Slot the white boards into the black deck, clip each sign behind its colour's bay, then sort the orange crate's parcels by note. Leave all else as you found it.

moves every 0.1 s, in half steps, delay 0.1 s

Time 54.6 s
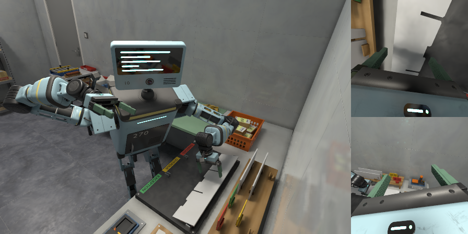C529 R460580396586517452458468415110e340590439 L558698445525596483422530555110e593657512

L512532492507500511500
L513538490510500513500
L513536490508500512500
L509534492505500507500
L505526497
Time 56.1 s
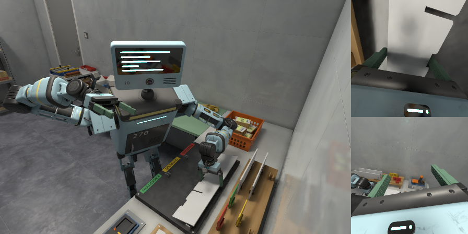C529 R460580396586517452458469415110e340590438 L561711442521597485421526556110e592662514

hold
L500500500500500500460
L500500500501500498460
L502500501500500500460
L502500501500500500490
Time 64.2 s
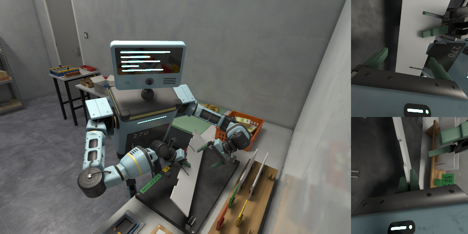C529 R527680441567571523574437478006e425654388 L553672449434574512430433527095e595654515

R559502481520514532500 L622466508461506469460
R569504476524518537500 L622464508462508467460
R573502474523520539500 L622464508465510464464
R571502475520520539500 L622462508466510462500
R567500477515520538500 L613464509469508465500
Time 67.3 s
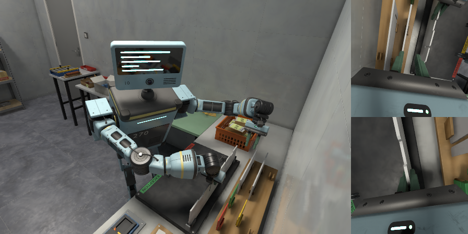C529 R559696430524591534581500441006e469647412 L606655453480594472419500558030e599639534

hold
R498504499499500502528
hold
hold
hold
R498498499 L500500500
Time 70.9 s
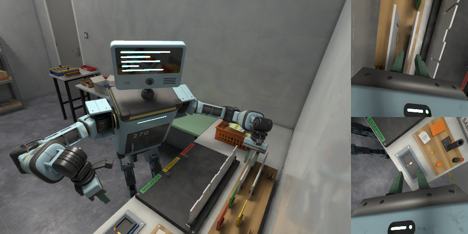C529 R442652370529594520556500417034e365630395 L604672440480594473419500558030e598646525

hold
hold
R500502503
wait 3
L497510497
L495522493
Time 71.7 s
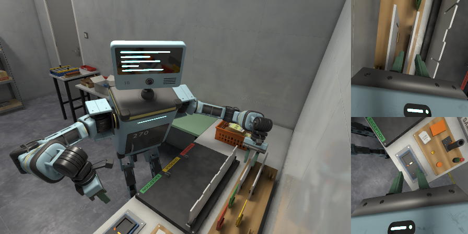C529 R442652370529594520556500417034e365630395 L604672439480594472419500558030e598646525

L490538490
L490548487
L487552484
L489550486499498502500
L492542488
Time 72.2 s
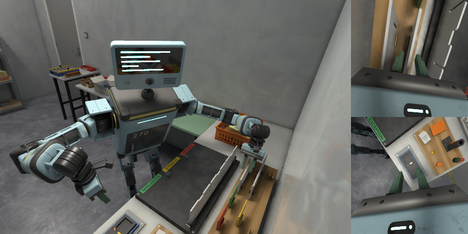C529 R442652370529594520556500417034e365630395 L601684436480594473419500558030e597651524

L493528492500500500470
L497514495
hold
hold
hold
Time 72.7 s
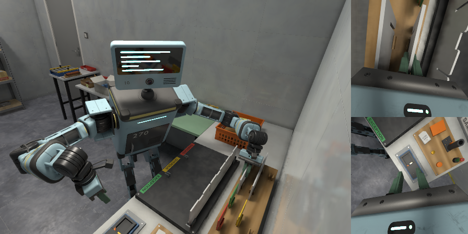C529 R442652370529594520556500417034e365630395 L600689435480594472418500558006e597653524

hold
L500498500
L500486500
L500468500
L500438500
R500500500 L500414500
L499400502
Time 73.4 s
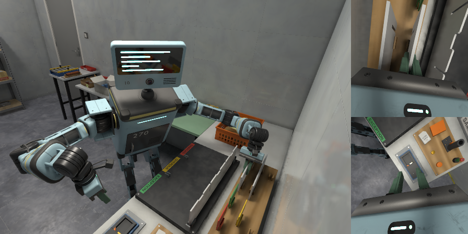C529 R442652370529594520556500417034e365630395 L600680435480594472418500558006e597649522

L494400501500496500500
L478418498500484500500
L459446493501470498500
R500500500 L436476490503454500500e501490498
L418498487502440501500
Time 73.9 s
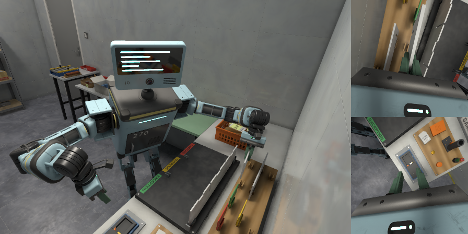C529 R443652370529594520556500417034e365630395 L594659434485594470410500543006e598642519

L411508490500432500500
L411510490500432500500
L409512488499432502500
L408512490499432502500e486496437
L409510491500432500500e486472432
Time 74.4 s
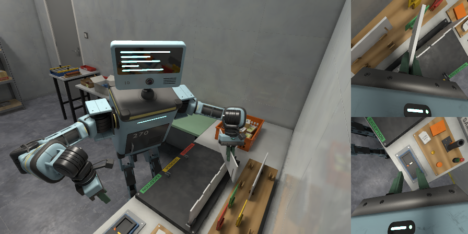C529 R443652370529594520556500417034e365630395 L567662430508594466403500477006e596643509

L409508491502430501500e480452422
L410508494502430501500e473442416
L411514495502432501500e462442410
L423516494500442500500e460444422
L441518496500456500500e466450444
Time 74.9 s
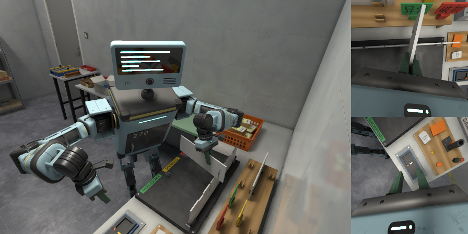C529 R443652370529594520556500417034e365631395 L545665428525594476430501428006e588629487

L467520499499474502500e481472472
L490522500e495490493
L499516502e502500501
Le500496503
L500500500502500501500
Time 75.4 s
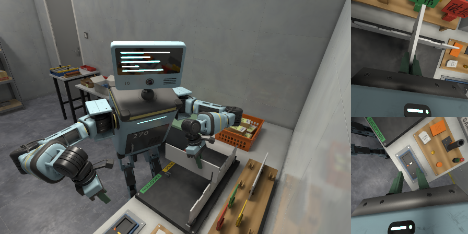C529 R443652370529594520556500417034e365631395 L539669428529594480443500418006e586625484

hold
hold
L498508499
L496520499e500494500
L497538500e502494501
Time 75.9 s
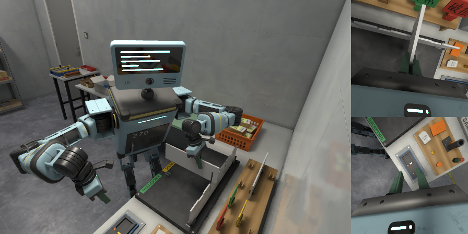C529 R443652370529594520556500417034e365630395 L539671428528594481443500418006e585625483

L500548500e502508501
L500556500e503526500
L500558500e500530500
L500560500
L498556499
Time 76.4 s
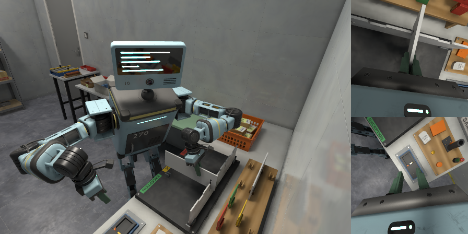C529 R443652370529594520556500417034e365630395 L539684427528594480443500418006e586630483

L499558502
L500550500
L500542500
L500538500
L500532500
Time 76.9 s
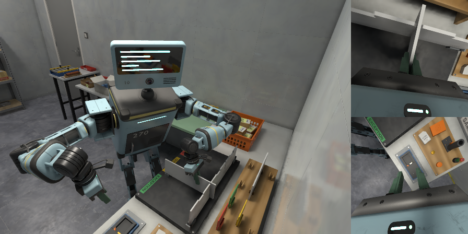C529 R443652370529594520556500417034e365630395 L539698427528594481442500418006e585638483

L500526500
L500514500
hold
hold
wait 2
L499502502500500500524
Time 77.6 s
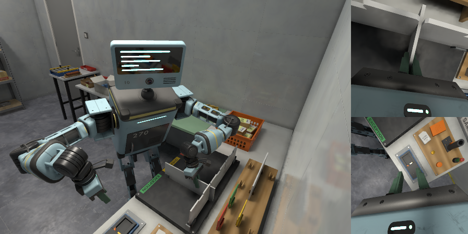C529 R443652370529594520556500417034e365630395 L539703427529594480442500418006e585640483

hold
hold
hold
L501496498
L501484498
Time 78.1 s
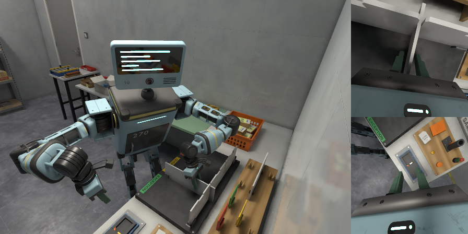C529 R443652370529594520556500417034e365630395 L539703428528594480442500418030e585640483

L500464500e504474498
L499436502e506458499
L500412500e504450501
L503398500e503446503
L507400501502504501500e505446509
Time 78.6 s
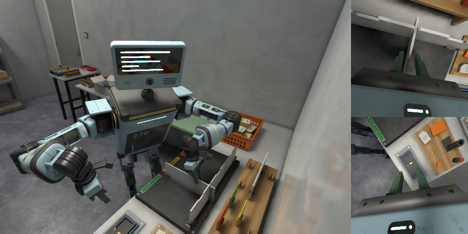C529 R443652370529594520556500417034e365630395 L539687427528594480442500418030e586630484

L523416500502514501500
L545438498503528500500
L571468498504544501500
L591486496504554501500
L599498498504560501500
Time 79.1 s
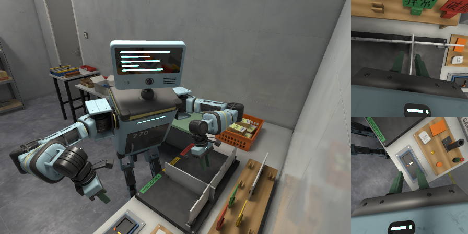C529 R442652370529594520556500417034e365630395 L551670427522595476424501435030e593624498

L605502497506564499500
L607504499507566501500
L604504499506566502500
L604504499504566501500
L607504499506566499500e506504528
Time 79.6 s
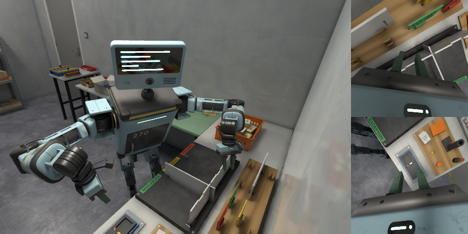C529 R443652370529594520556500417034e365630395 L579671427505596473401502489030e599627516

L604504499506564499500e501500511
L602502500504564501500e499502492
L597502501503562500500e497500482
L586506502504554498500
L561500501503538500500
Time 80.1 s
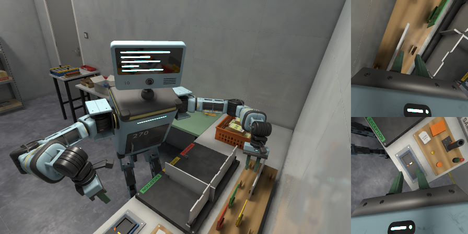C529 R443652370529594520556500417034e365630395 L607672428490597479411500545030e598627513

L536502500503524500500
L516500500
hold
hold
L500510497
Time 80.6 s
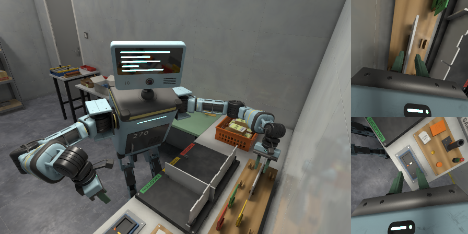C529 R443652370529594520556500417034e365630395 L613672428487598482418499558030e598627510

L498524496
L496540492
L493548489498502499500
L492554488
L493552489
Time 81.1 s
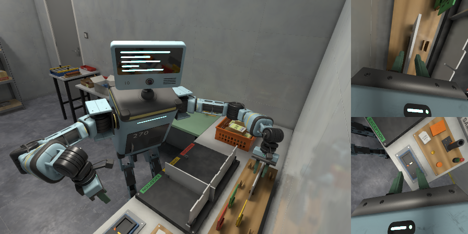C529 R443652370529594520556500417034e365630395 L612682426487598482419500558030e597632509

L496542492
L497530495500500500470
L497516497
hold
hold
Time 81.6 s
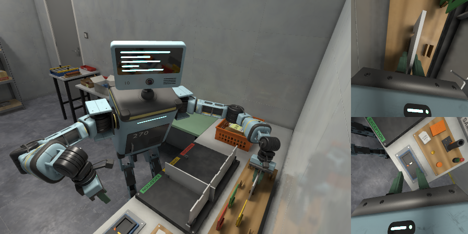C529 R443652370529594520556500417034e365630395 L611689424487598482419500558006e597635508

L503498500
L503486500
L501468498
L501438498
L500412500
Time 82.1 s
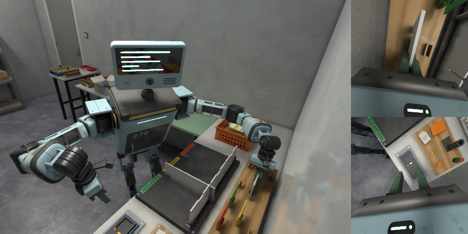C529 R443652370529594520556500417034e365630395 L611683424487597482419500558006e597632508

L499398502
L496398505501496498500
L485418516503484500500
L470446527500470500500e508474538
L456478544500452500500e513486567
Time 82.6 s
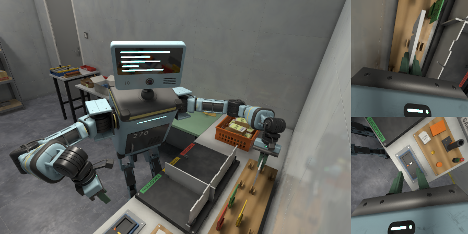C529 R443652370529594520556500417034e365631395 L609661426489598481414500551006e598623511

L444500557500440500500
L437510562502434501500
L437512562500432503500
L437512562502432501500
L437512565502432501500
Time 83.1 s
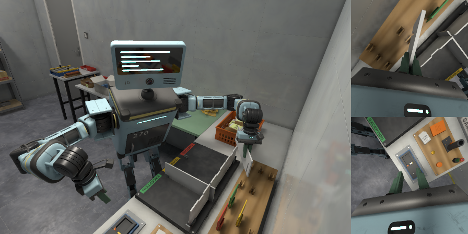C529 R443652370529594520556500417034e365630395 L594661442501597477400501496006e600623530

L437512565500432500500
L437510565500430500500
L437510565502430501500
L439512563502434501500e498490512
L448516555502442501500
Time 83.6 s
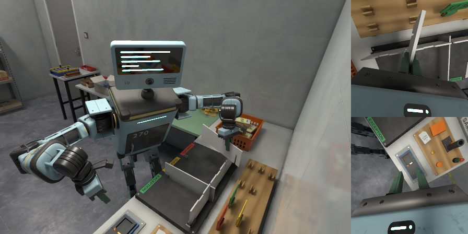C529 R443652370529594520556500417034e365630395 L577664459515597482422500437006e599623538

L459520544502454501500
L477524525502474501500
L491522508
L497514500
hold
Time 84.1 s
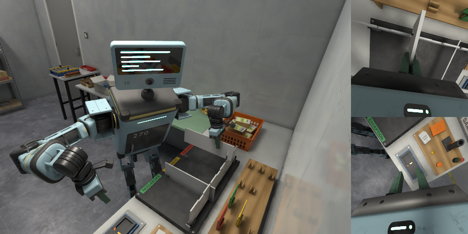C529 R443652370529594520556500417034e365630395 L569669466519597487442500418006e599624538

hold
hold
L501506498
L501516498
L500530500
L498540499
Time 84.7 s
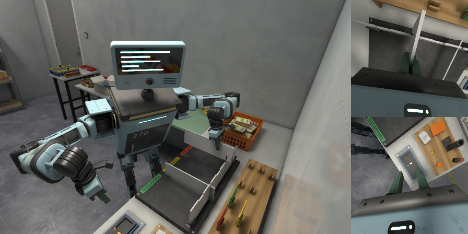C529 R443652370529594520556500417034e365630395 L569672466519597487442500418006e599625538

L498546499499500502500
L500550500
L500552500
L500552500
L500552500
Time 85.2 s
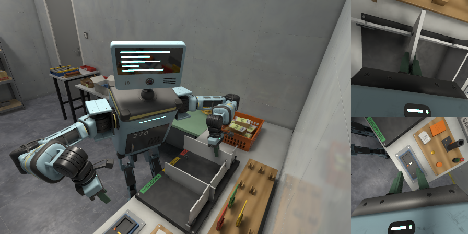C529 R443652370529594520556500417034e365630395 L569685466518597487442500418006e599631539

L500550500
L500546500e499508494
L498540499
L500536500
L499532502
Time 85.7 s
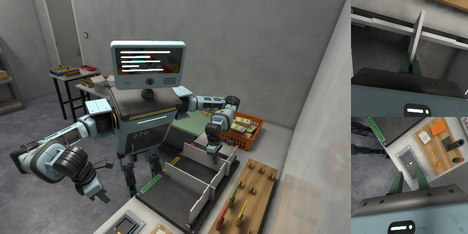C529 R443652370529594520556500417034e365630395 L569698466518597487442500418006e599634538

L500526500
L500520500
L500512500
hold
hold
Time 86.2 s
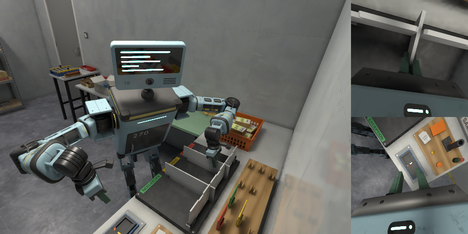C529 R442652370529594520556500417034e365630395 L569703466519597487442500419006e599636537

hold
L500506500500500500524
hold
hold
hold
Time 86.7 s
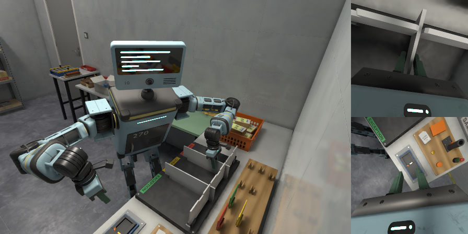C529 R443652370529594520556500417034e365630395 L569704466519597487442500419030e599636537

L500492500
L500478500
L500456500
L500428500
L500408500
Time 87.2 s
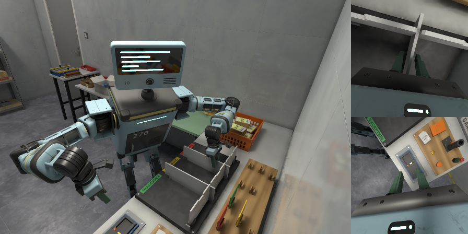C529 R443652370529594520556500417034e365630395 L569697466518597487442500419030e599633538

L500398500
L500404490500508500500e501464496
L503420474498518499500e501468486
L506446454498532499500e501478473
L508472432497546500500e502490466
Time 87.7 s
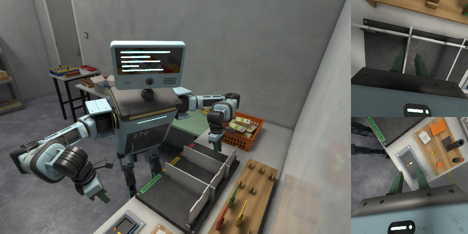C529 R442652370529594520556500417034e365631395 L569673462517597484435499424030e600625536

L511490416494556501500e501498460
L513500410493562499500e500502456
L513504410494564498500e499504453
L512502409494564498500
L512502409493564499500
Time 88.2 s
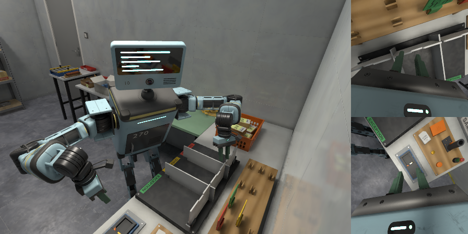C529 R443652370529594520556500417034e365631395 L573671440506596474405497469030e600625523

L512502409491566498500
L510504411491566498500
L510504411493564499500
L511502414493562499500
L510502421493558499500
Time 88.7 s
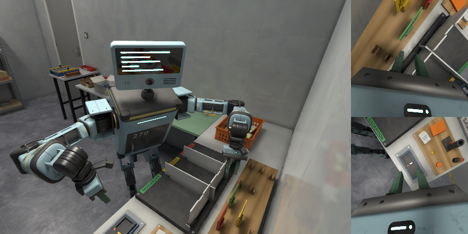C529 R443652370529594520556500417034e365631395 L576671413487594469406498534030e596628505

L507502437494548498500e478500441
L505500458496532499500
L503500477497518497500
L502500491498508499500
hold
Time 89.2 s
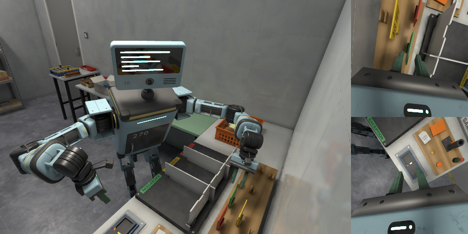C529 R443652370529594520556500417034e365630395 L578672403480594471418500558030e592628495

hold
hold
L498508499
L497520495
L493534489
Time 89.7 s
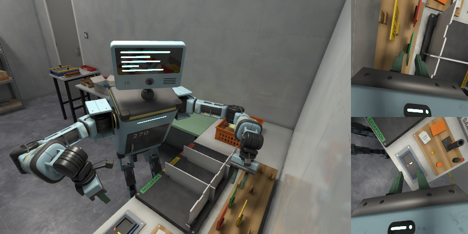C529 R443652370529594520556500417034e365630395 L577673403479593471419500558030e592629495

L490542487
L489546486
L490546487499500502500
L492536488
L493524492500500500470
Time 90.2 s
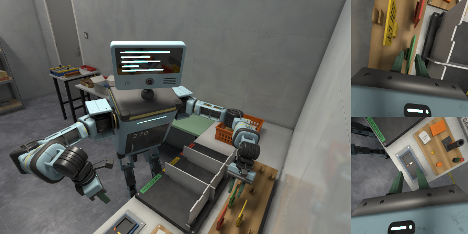C529 R443652370529594520556500417034e365630395 L575685399479593471419499558030e591635492

L498510496
hold
hold
hold
L500488500
L500472500
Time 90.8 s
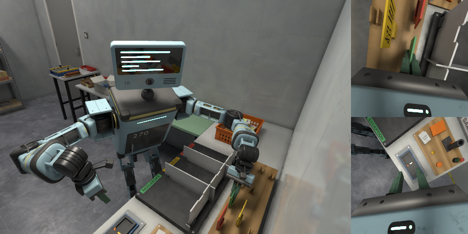C529 R443652370529594520556500417034e365630395 L574685399479593471419500558003e590635491

L500446500
L499426502
L487420500
L469428500
L439450499
